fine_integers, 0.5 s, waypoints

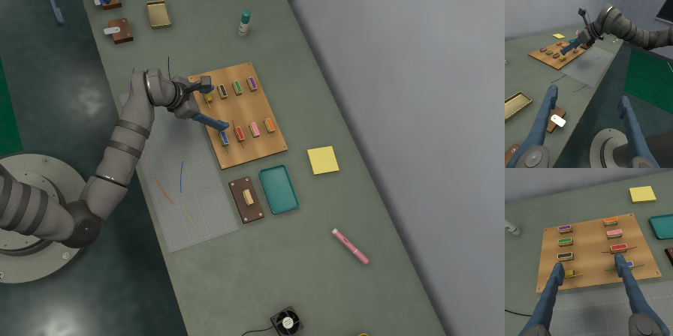R 691 -193 863, 68 -4 -73, -6 -100 0, 104. L 459 143 955, 23 -87 -44, -95 -29 7, 124. Camera 377 -705 1973, 28 26 -92, 90 -41 15
69054,-19269,86340,28977,-924,11492,10442,45941,14287,95545,18049,-12753,10633,12400

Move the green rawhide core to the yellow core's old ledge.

68554,-26820,85845,29035,-936,11394,10442,45937,14282,95545,18055,-12756,10632,12400
